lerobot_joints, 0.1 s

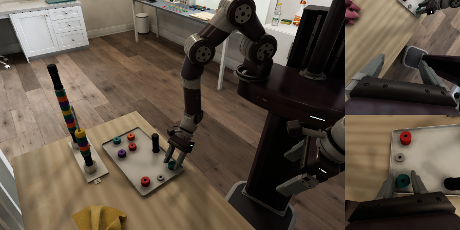R joints 41 39 85 62 146 43 -5, 365 -338 31, 62 -3 -79, -5 -100 0, 45. L joints -6 31 -3 117 37 41 77, 421 60 327, -5 -40 -92, -98 -16 12, 94. Torso joints 812. Base. Camera 873 60 763, -63 -49 -60, -61 79 0
{"right_j1.pos": 40.7, "right_j2.pos": 39.3, "right_j3.pos": 84.9, "right_j4.pos": 62.0, "right_j5.pos": 146.2, "right_j6.pos": 43.3, "right_j7.pos": -5.2, "right_grip.pos": 48, "left_j1.pos": -6.0, "left_j2.pos": 31.2, "left_j3.pos": -2.8, "left_j4.pos": 116.8, "left_j5.pos": 37.3, "left_j6.pos": 41.5, "left_j7.pos": 76.9, "left_grip.pos": 100, "t1.pos": 812.2, "forward.pos": 0.0, "left.pos": 0.0, "turn_left.pos": 0.0}

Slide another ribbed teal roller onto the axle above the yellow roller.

{"right_j1.pos": 40.6, "right_j2.pos": 40.9, "right_j3.pos": 84.7, "right_j4.pos": 60.7, "right_j5.pos": 146.4, "right_j6.pos": 43.4, "right_j7.pos": -5.4, "right_grip.pos": 48, "left_j1.pos": -6.0, "left_j2.pos": 31.2, "left_j3.pos": -2.8, "left_j4.pos": 116.8, "left_j5.pos": 37.3, "left_j6.pos": 41.5, "left_j7.pos": 76.9, "left_grip.pos": 100, "t1.pos": 812.2, "forward.pos": -0.2, "left.pos": -0.1, "turn_left.pos": 0.0}
